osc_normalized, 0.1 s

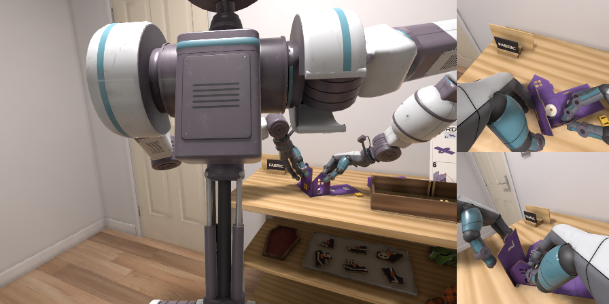R 565 -350 76, -14 66 -74, 98 21 0, 0, tips 24 53 151, 30 68 153, 6 71 154. L 573 -253 97, -26 -52 -81, -89 -19 41, 56, tips 21 -20 153, 29 -95 154, 6 -96 155. Base. Camera -515 -57 473, 96 10 -24, 9 -99 -4

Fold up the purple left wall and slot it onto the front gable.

[0.000, 0.000, 0.000, 0.000, 0.000, 0.000, 1.00, 0.000, 0.000, 0.000, 0.000, 0.000, 0.000, 0.000, 0.000, 0.000, 0.000, 0.000, 0.000, 0.000, 0.000, 0.000, 0.06, 0.000, 0.000, 0.000, 0.000, 0.000, 0.000, 0.000, 0.000, 0.000, 0.000, 0.000, 0.000]
